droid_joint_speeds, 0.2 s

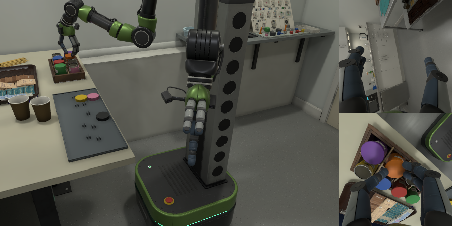R joints 31 3 112 -10 -77 -165, 455 -473 844, -1 0 -100, -68 73 1, 30, tips 0 -24 144, 12 23 147, -12 23 147. L joints 58 -9 134 0 -102 0, 323 599 952, 48 75 -45, -25 -38 -89, 126, tips 0 75 145, 12 -74 147, -12 -74 147. Torso joints 588. Base. Camera 573 1020 1306, -36 -79 -50, -91 41 3

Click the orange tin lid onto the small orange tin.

[0.00, -0.03, -0.09, 0.00, 0.12, 0.02, 0.88, 0.000, 0.000, 0.000, 0.000, 0.000, 0.000, 0.000, 0.000, 0.000, 0.00, 0.00, 0.00, 0.00, 0.00, 0.00, 0.00, 0.000, 0.000, 0.000, 0.000, 0.000, 0.000, 0.000, 0.000, 0.000, 0.000, 0.000, 0.000, 0.00]
